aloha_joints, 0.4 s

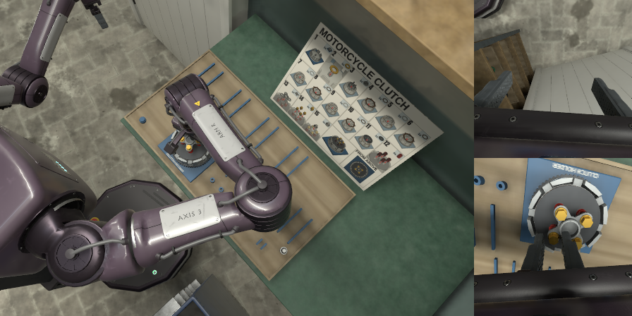R joints 94 40 -109 114 -73 -4 156, 405 -144 110, 0 0 -100, -12 99 0, 23. L joints 26 11 9 86 15 -114 -57, 545 370 127, 0 1 -100, 50 87 0, 110. Torso joints 829. Base. Camera 221 -412 1056, 21 15 -97, 60 -80 1
[0.446, 0.200, 0.154, 1.505, 0.267, -1.987, -0.994, 1.00, 1.634, 0.696, -1.906, 1.988, -1.281, -0.077, 2.725, 0.21, 0.829, 0.000, 0.000, 0.000]

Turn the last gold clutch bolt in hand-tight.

[0.446, 0.200, 0.153, 1.505, 0.267, -1.987, -0.994, 1.00, 1.632, 0.695, -1.906, 1.987, -1.280, -0.077, 2.727, 0.24, 0.829, 0.000, 0.000, 0.000]
